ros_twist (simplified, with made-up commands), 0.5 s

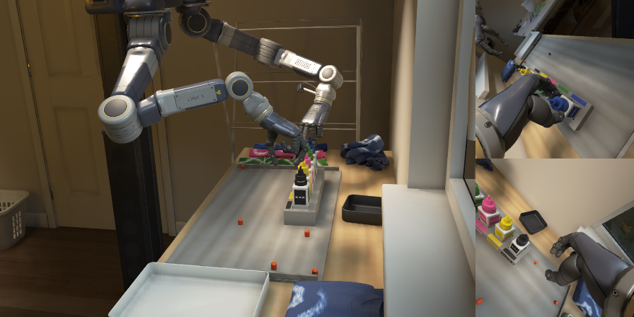R 464 -298 226, 0 0 -100, 97 26 0, 37, tips 15 21 124, 24 72 125, 6 73 125, -10 40 66, -21 39 59. L 492 85 149, 0 1 -100, 44 90 1, 37, tips 15 -21 124, 24 -73 125, 6 -73 125, -10 -40 63, -21 -39 58. Base. Camera 652 -1601 674, -22 92 -32, 97 22 -5

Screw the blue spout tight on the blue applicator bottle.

right_twist: {linear: {x: 0.000, y: 0.000, z: 0.000}, angular: {x: 0.00, y: 0.00, z: 0.00}}
right_gripper: {position: 0.037}
right_thumb: {thumb_x: 0.000, thumb_y: 0.000, thumb_z: 0.000}
right_index: {index_x: 0.000, index_y: 0.000, index_z: 0.000}
right_middle: {middle_x: 0.000, middle_y: 0.000, middle_z: 0.000}
right_ring: {ring_x: 0.000, ring_y: 0.000, ring_z: 0.000}
right_little: {little_x: 0.000, little_y: 0.000, little_z: 0.000}
left_twist: {linear: {x: -0.002, y: 0.002, z: -0.002}, angular: {x: 0.00, y: -0.01, z: 1.73}}
left_gripper: {position: 0.037}
left_thumb: {thumb_x: 0.000, thumb_y: 0.000, thumb_z: 0.000}
left_index: {index_x: 0.000, index_y: 0.000, index_z: 0.000}
left_middle: {middle_x: 0.000, middle_y: 0.000, middle_z: 0.000}
left_ring: {ring_x: 0.000, ring_y: -0.001, ring_z: 0.004}
left_little: {little_x: 0.000, little_y: -0.001, little_z: 0.003}
cmd_vel: {linear: {x: 0.000, y: 0.000}, angular: {z: 0.000}}
